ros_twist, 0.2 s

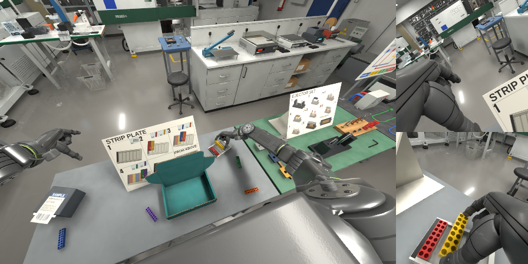R 518 -304 58, -15 47 -87, 95 30 0, 46, tips 13 -1 105, 13 78 106, 6 38 53, -8 36 47, -18 35 43. L 497 275 355, 29 -22 -93, -96 -7 -29, 59, tips 13 10 103, 13 -86 105, 5 -36 62, -9 -34 56, -18 -33 50. Base. Head -19 50. Camera 126 -25 724, 61 -21 -77, -33 -95 0

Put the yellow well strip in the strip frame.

right_twist: {linear: {x: -0.018, y: 0.054, z: -0.075}, angular: {x: -0.05, y: -0.02, z: 0.09}}
right_gripper: {position: 0.031}
right_thumb: {thumb_x: 0.000, thumb_y: 0.000, thumb_z: 0.000}
right_index: {index_x: 0.000, index_y: 0.000, index_z: 0.000}
right_middle: {middle_x: 0.000, middle_y: 0.000, middle_z: 0.000}
right_ring: {ring_x: 0.000, ring_y: 0.000, ring_z: 0.000}
right_little: {little_x: 0.000, little_y: 0.000, little_z: 0.000}
left_twist: {linear: {x: 0.000, y: 0.000, z: 0.000}, angular: {x: 0.00, y: 0.00, z: 0.00}}
left_gripper: {position: 0.059}
left_thumb: {thumb_x: 0.000, thumb_y: 0.000, thumb_z: 0.000}
left_index: {index_x: 0.000, index_y: 0.000, index_z: 0.000}
left_middle: {middle_x: 0.000, middle_y: 0.000, middle_z: 0.000}
left_ring: {ring_x: 0.000, ring_y: 0.000, ring_z: 0.000}
left_little: {little_x: 0.000, little_y: 0.000, little_z: 0.000}
cmd_vel: {linear: {x: 0.000, y: 0.000}, angular: {z: 0.00}}
head: {pan: 0.00, tilt: 0.00}
